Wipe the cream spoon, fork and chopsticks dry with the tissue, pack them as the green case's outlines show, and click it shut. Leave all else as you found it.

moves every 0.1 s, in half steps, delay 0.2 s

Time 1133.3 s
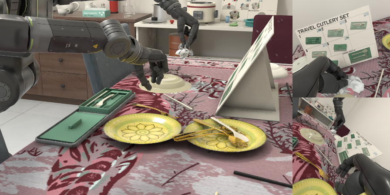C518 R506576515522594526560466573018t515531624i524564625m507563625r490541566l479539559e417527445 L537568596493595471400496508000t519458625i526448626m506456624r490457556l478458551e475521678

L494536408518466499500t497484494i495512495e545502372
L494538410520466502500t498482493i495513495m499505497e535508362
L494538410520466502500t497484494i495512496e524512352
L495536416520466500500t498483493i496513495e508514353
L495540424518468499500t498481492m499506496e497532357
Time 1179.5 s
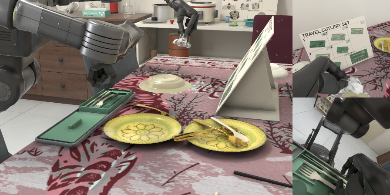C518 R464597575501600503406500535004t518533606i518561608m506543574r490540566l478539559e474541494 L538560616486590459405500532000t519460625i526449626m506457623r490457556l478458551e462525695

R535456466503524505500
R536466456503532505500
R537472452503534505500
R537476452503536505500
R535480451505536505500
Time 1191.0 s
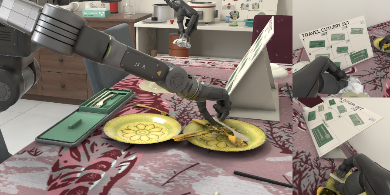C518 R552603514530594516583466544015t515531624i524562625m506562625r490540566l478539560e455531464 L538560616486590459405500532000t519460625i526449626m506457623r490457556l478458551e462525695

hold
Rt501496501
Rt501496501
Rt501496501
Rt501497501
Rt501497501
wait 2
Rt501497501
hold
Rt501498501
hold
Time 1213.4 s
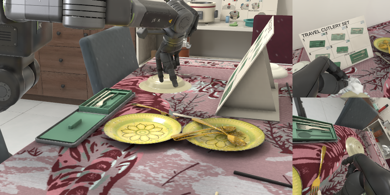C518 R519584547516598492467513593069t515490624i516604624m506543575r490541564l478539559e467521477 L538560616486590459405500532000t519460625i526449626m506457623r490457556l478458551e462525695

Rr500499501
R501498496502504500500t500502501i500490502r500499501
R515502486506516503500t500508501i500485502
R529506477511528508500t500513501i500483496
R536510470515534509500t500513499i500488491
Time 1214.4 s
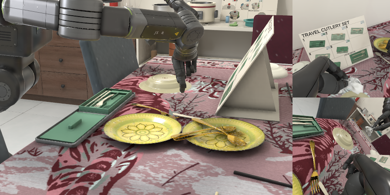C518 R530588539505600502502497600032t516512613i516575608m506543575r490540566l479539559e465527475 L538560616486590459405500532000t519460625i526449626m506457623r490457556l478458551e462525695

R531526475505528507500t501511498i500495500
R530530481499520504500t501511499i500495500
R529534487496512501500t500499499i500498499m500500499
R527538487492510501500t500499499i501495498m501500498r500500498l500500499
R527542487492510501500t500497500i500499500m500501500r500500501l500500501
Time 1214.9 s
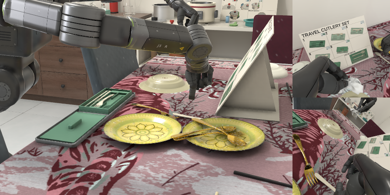C518 R539595533501600505524495597013t517527606i517566608m506543574r490540566l479539559e466531477 L538560616486590459405500532000t519460625i526449626m506457623r490457556l478458551e462525695

R524542488492510501500t500502500
R516524493t501504500
Rt501505500m500500501
R498498500t500502499i500497499r500500499l500500499
Rt500504498i501493497m500500497r500500497l501500497
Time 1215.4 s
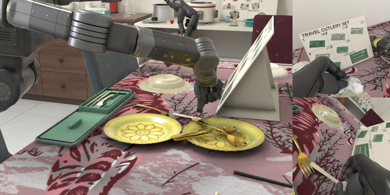C518 R544603530500600500530500595012t517527606i517565608m506544574r490540566l478539560e469535482 L538560616486590459405500532000t519460625i526449626m506457623r490457556l478458551e462525695

Rt499500500i500499500m501500500r500500499l501500500
Rt500500501i500502501m500500501r500500501
Rm500500502
hold
hold
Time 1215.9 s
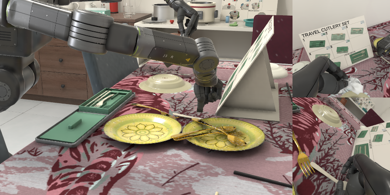C518 R544603530500600500530500596010t517529606i518564608m506543574r490540566l479539560e469535482 L538560616486590459405500532000t519460625i526449626m506457623r490457556l478458551e462525695

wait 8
R498508500500502500500
R498520500
R500526500500502500500
R500522500
R498520498500502500500e504506509
R498516498
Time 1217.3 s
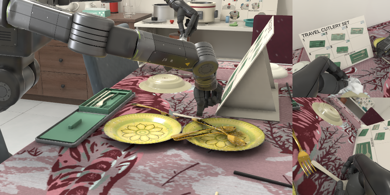C518 R544608530500600500531500595010t517529606i518565608m506543574r490540566l479539560e469538483 L538560616486590459405500532000t519460625i526449626m506457623r490457556l478458551e462525695

R500510500
R498510500
R498504500
hold
hold
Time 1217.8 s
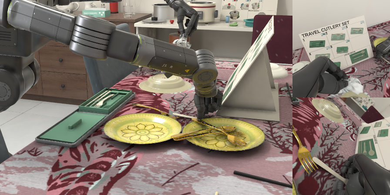C518 R544612530500600500532500595010t517529606i518565608m506543574r490540566l479539560e470539484 L538560616486590459405500532000t519460625i526449626m506457623r490457556l478458551e462525695

hold
Rt500501500i500499500
Rt500505500i500495500
hold
Ri500495500
Rt500502500i500495500
Ri500495500
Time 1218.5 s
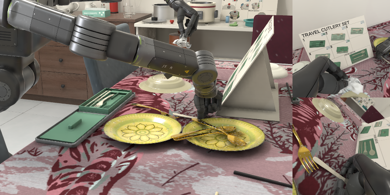C518 R544612530500600500531500595003t517533606i518560608m506543574r490540566l479539560e470539484 L538560616486590459405500532000t519460625i526449626m506457623r490457556l478458551e462525695

Rt500502500i500495500
Rt500503500i501495500
Rt500503500i501495500
Rt500500499i500498499
Rt501503497i501497497m500500498r500500498l500500498
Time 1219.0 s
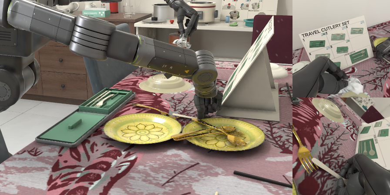C518 R544612530500600500531500595000t517535607i519554609m506543574r490540566l479539560e470539484 L538560616486590459405500532000t519460625i526449626m506457623r490457556l478458551e462525695

Rm500500497r500500497l500500497
Rt501505498i501496498m500500497
Rm500500497r500500497l501500497
Rm500500497r500500497
Rm500500497l500500498
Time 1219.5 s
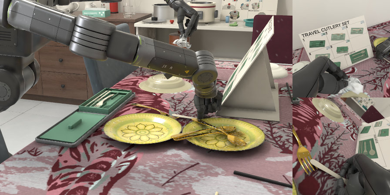C518 R544612530500600500531500595000t518535607i519554608m506544571r490540563l479539557e470539484 L538560616486590459405500532000t519460625i526449626m506457623r490457556l478458551e462525695

Rm500500497r500500497l500500498
hold
Rm500500497r499501498l500501498
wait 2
R498492500m500501499r500501499l500501499
R498486500
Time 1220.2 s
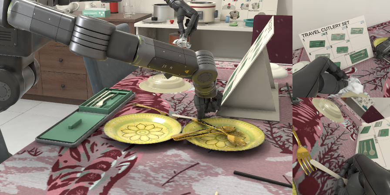C518 R544612530500600500531500595000t518535607i519554608m506544565r490541559l479540553e470539484 L538560616486590459405500532000t519460625i526449626m506457623r490457556l478458551e462525695

R498482500
R498480502
R496478501
R495478503
R493476505
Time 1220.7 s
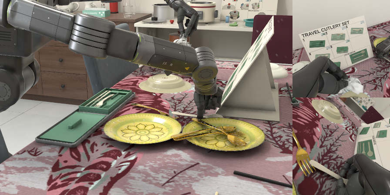C518 R544608530500600500531500595000t518535607i520553608m506545564r490542558l478541552e469537483 L538560616486590459405500532000t519460625i526449626m506457623r490457556l478458551e462525695

R491476506
R493482503
hold
Rt501506496i500498499r500501499
hold
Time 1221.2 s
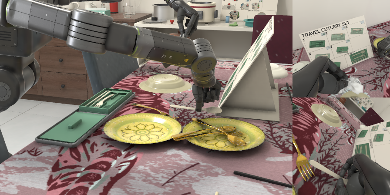C518 R543604531500600500531500595000t518535607i520553607m506545564r490542558l478541552e469534481 L538560616486590459405500532000t519460625i526449626m506457623r490457556l478458551e462525695

hold
hold
R483492513500486500500
R466486529500470500500
R459482535500464500500
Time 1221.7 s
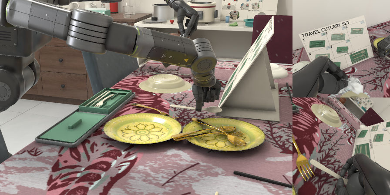C518 R543604531500600500531500595000t518535607i519554608m506545564r490542557l478541552e469534481 L538560616486590459405500532000t519460625i526449626m506457623r490457556l478458551e462525695

R461484534500464500500e508492510
R465486534500464500500e511492516
R469490535500464500500e514498523
R471490539500462500500
R472494542500464500500
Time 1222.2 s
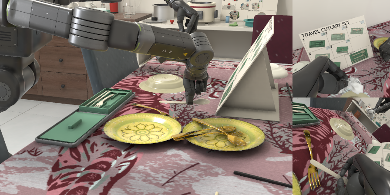C518 R533600540500600500499500600000t518535607i519554608m506545564r490542557l478541552e471533484 L538560616486590459405500532000t519460625i526449626m506457623r490457556l478458551e462525695

R476494544500464500500
R475496546500464502500
R477498547500464502500
R479500547500464500500
R483502548500464500500e520502556
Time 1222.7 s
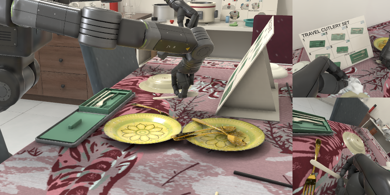C518 R527599552500600500466500594000t518535607i519554608m506545564r490542557l478541552e475534493 L538560616486590459405500532000t519460625i526449626m506457623r490457556l478458551e462525695

R486504546500464500500e521502563
R491506541500464500500e519506566
R494510535500464500500e516510572
R498518534500464500500
R500522533500466500500
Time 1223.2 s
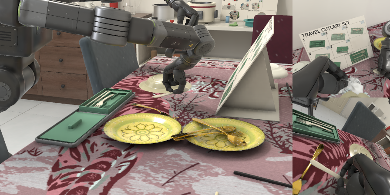C518 R524601564500600500437500578000t518535607i519554608m506545564r490542557l478541552e480536509 L538560616486590459405500532000t519460625i526449626m506457623r490457556l478458551e462525695

R500524524500478500500
R498524514500490498500
R498524502
R498522498
R498516498
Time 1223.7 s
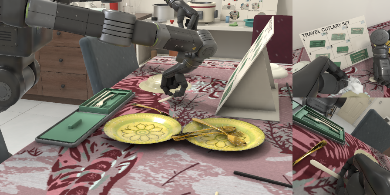C518 R524608571500600500422500563000t518535607i519554608m506545564r490542557l478541552e481540523 L538560616486590459405500532000t519460625i526449626m506457623r490457556l478458551e462525695

R498512500
hold
hold
hold
hold
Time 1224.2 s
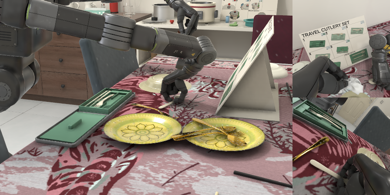C518 R524611570500600500423500563000t518535607i519554608m506545564r490542557l478541552e480542525 L538560616486590459405500532000t519460625i526449626m506457623r490457556l478458551e462525695

hold
R496498497
R497496495
hold
hold
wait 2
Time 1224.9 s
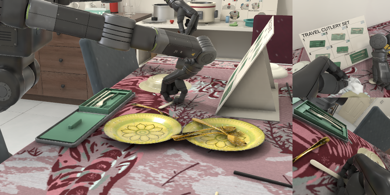C518 R524611570500600500423500563000t518535607i519554608m506545564r490542557l478541552e481542524 L538560616486590459405500532000t519460625i526449626m506457623r490457556l478458551e462525695

Rt501505497i500497500
Rt500502499i500499500
Rt500499500i500500499
Ri500501499
Rt500498500i500502499
Rt500497500i500503500
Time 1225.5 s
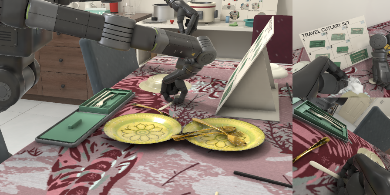C518 R524611570500600500423500563000t517535607i519554607m506545564r490542557l478541552e481542524 L538560616486590459405500532000t519460625i526449626m506457623r490457556l478458551e462525695

Rt500494500i499508500m500499503r500500502l500500502
Rt500495501i499508500m500500506
Rt500497500m500500506r500498506l500498505
Rm500500506
Rt500500499m500499504r500500504l500500503
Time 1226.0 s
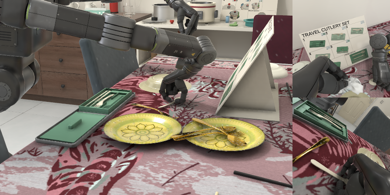C518 R524611570500600500423500563010t517529607i518563607m506544569r490542560l478540554e481542524 L538560616486590459405500532000t519460625i526449626m506457623r490457556l478458551e462525695

Rr500500502l501500502
Rm500500502r500500502
hold
Rr500500502l500500501
Rl500500501
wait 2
R496486497r500499500
R496474497
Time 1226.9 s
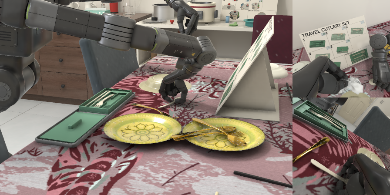C518 R524611570500600500423500563010t518529606i518564607m506544574r490541566l479539559e481542524 L538560616486590459405500532000t519460625i526449626m506457623r490457556l478458551e462525695

R495466495500504500500
R492464490500512500500
R491460484500522500500e499474439
R487460479500532500500e493472426
R487466479502538500500e489478425
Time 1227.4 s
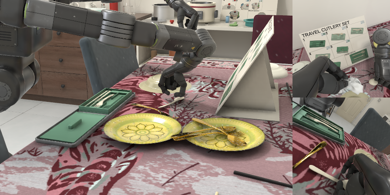C518 R523603568500600500428501570010t518529606i518564607m506544574r490540566l479539559e481537514 L538560616486590459405500532000t519460625i526449626m506457623r490457556l478458551e462525695

R489474482502540500500
R489480484500538500500
R489480484500538500500
R487480481502538500500
R485480479502538500500
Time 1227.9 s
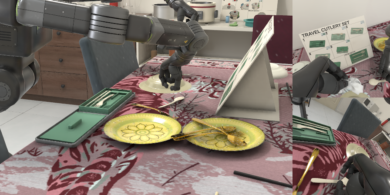C518 R521597564500600499456501590010t518529606i518564607m506544574r490540566l479539559e477532496 L538560616486590459405500532000t519460625i526449626m506457623r490457556l478458551e462525695

R486480477500538500500e473478444
R484482477500538500500e475474449
R486484477500538500500e474476453
R487486479502538500500e475480459
R489486482502538500500
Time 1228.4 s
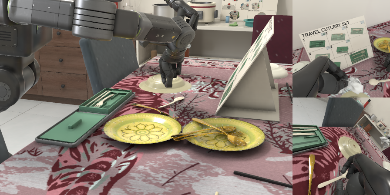C518 R517593558500600500490500599010t518529606i518564607m506544574r490540566l479539559e470527481 L538560616486590459405500532000t519460625i526449626m506457623r490457556l478458551e462525695

R487490483500538500500
R487490483500538500500
R489488484500538500500
R489488484500538500500
R488488486500536500500e483462483
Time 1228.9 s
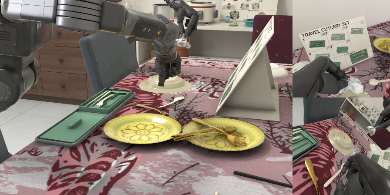C518 R515590554500600500525500597010t518529606i518564607m506544574r490540566l479539559e463521472 L538560616486590459405500532000t519460625i526449626m506457623r490457556l478458551e462525695

R492492490500524500500
hold
hold
hold
hold
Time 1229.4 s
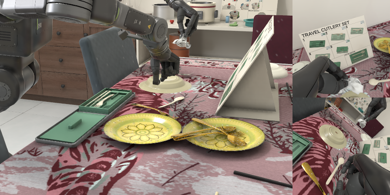C518 R513589552500600500541500591010t518529606i518564607m506544574r490540566l479539559e461515470 L538560616486590459405500532000t519460625i526449626m506457623r490457556l478458551e462525695

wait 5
Rt500500502i499502503
Rt501494509i499510511m499501510
Rt501479517i500524517m498513533
R500498500t500469516i504534513m497541547
Rt500470509i506527506m500554540
Rt498478500i506514500m502549518
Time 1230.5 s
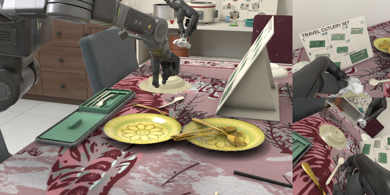C518 R513589552500600500541500591046t518510623i518589625m505555607r490540566l479539559e461516470 L538560616486590459405500532000t519460625i526449626m506457623r490457556l478458551e462525695

Rt497488498i504506499m503528503
Ri502504499m501512499
hold
Ri500501500
hold
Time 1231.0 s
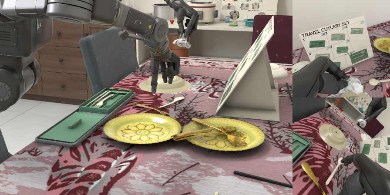C518 R514589552500600500541500591096t515488623i524606624m506606626r490540566l479539559e461516470 L538560616486590459405500532000t519460625i526449626m506457623r490457556l478458551e462525695

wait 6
R497510506498498502500t500504501i500496501m500496500 L495516473511508494500
R498520510496498501500t500510501i500490501m500490499 L492534444522514490500
R498526512493496503500t500511501i500488501m500489500 L491544427527518487500
R498526510493496503500t500513500i500488500m500488500 L492544430527518487500
R498526512494496501500t500512500i500489500m500487500 L490544431527518487500
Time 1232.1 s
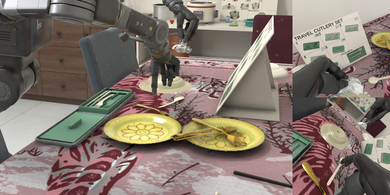C518 R513592554499600497539503592085t515496624i524596626m506597625r490540566l479539559e464517473 L537566607489595472408501540000t519460625i526449626m506457623r490457556l478458551e467525689

R498524512496496501500t500513500i500489500m500488500 L490544431527518485500e538498444
R498524512496496501500t500514500i500488500m500488500 L490544433527518485500e537498442
R498522512495496503500t500513500i500489500m500488500 L491540437525516486500e533500441
R499514506496498501500t500511500i500488500m500488500 L493526462516510493500
Rt500509500i500488500m500488500 L497508485
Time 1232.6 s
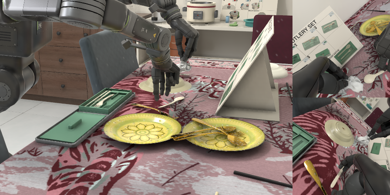C518 R513600556496600492536509593048t515516624i524579626m506579625r490540566l479539559e468519478 L536578591499600497416501555000t519460625i526449626m506457623r490457556l478458551e476525674

R498498502t500509500i500494500m500495500
Rt500502500i500495500m500495500
Rt500503500
Rt500501500m500498500
Rt500506499i499496499m500497499r500501498l500500498
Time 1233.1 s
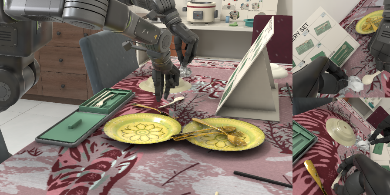C518 R513600557497600491536509593027t515525624i524567626m506567625r490540566l479539559e468519479 L535580589500600499417500556000t519460625i526449626m506457623r490457556l478458551e477525672

Rt500501500i500499500m500499500r500501500l500500501
Rl500500501
Rt500499500r500500501
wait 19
R498508500
R500518500500502500500
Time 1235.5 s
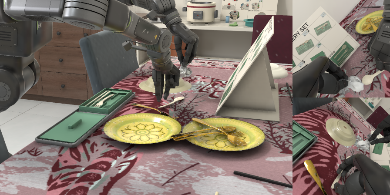C518 R513600557497600491536509593023t515528624i524565626m506566625r490541566l478539560e468519479 L535580589500600499417500556000t519460625i526449626m506457623r490457556l478458551e477525672

R500522500
R498518500
R498512502
R498508502
hold
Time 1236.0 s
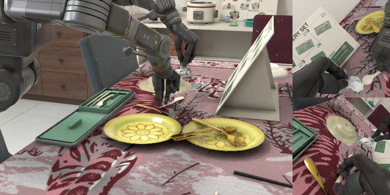C518 R514605557496600491536509593023t515528624i524565626m506566625r490541566l478539560e469522479 L536580589500600499417500556000t519460625i526449626m506457623r490457556l478458551e477525672

hold
hold
hold
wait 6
Le500486500
Le503470496
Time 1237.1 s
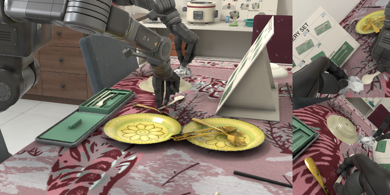C518 R514606557496600491536509593023t515528624i524565626m506566625r490541566l478539560e469523479 L535580589500600499417500556000t519460625i526449626m506457623r490457556l478458551e477525672

Le503460494
Re501496504 Le503460494
hold
hold
hold
